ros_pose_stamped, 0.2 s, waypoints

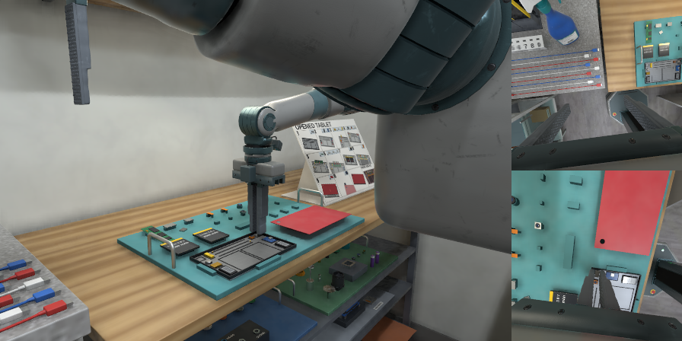R 503 -125 37, 0 0 -100, -100 3 0, 12. L 439 366 350, 0 0 -100, 0 -100 0, 128. Base. Camera -35 497 345, 65 -74 -20, -75 -66 0
right_pose: {position: {x: 0.5028, y: -0.1248, z: 0.0372}, orientation: {x: 0.697, y: -0.717, z: 0.001, w: 0.002}}
right_gripper: {position: 0.0121}
left_pose: {position: {x: 0.4390, y: 0.3662, z: 0.3496}, orientation: {x: 1.000, y: 0.001, z: -0.001, w: 0.000}}
left_gripper: {position: 0.1280}
base: {forward: 0.0000, left: 0.0000, turn_left: 0.000}

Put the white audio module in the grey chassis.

right_pose: {position: {x: 0.4989, y: -0.1217, z: 0.0414}, orientation: {x: 0.697, y: -0.717, z: 0.001, w: 0.002}}
left_pose: {position: {x: 0.4390, y: 0.3662, z: 0.3496}, orientation: {x: 1.000, y: 0.001, z: 0.000, w: 0.000}}
base: {forward: 0.0002, left: 0.0001, turn_left: 0.000}
